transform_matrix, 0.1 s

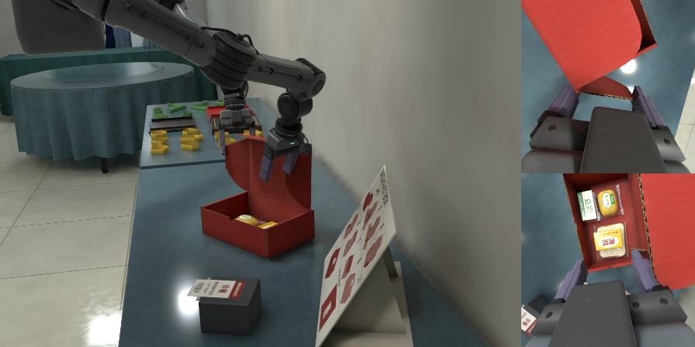R 491 -30 1001, -17 34 -92, 88 47 1, 74. L 442 239 999, -5 -35 -93, -99 14 0, 82. Base. Camera 107 -1516 1479, 21 93 -30, 97 -24 -4
right matrix: -0.437 0.883 -0.173 0.491 0.815 0.470 0.339 -0.030 0.381 0.007 -0.925 1.001; gripper: 0.074
left matrix: -0.133 -0.990 -0.051 0.442 -0.924 0.143 -0.354 0.239 0.358 0.000 -0.934 0.999; gripper: 0.082
base: 0.000 0.000 0.000

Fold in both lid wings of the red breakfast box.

right matrix: -0.464 0.866 -0.187 0.467 0.802 0.500 0.327 -0.026 0.376 0.002 -0.927 0.992; gripper: 0.065
left matrix: -0.161 -0.985 -0.064 0.422 -0.913 0.173 -0.370 0.225 0.376 -0.001 -0.927 0.992; gripper: 0.071
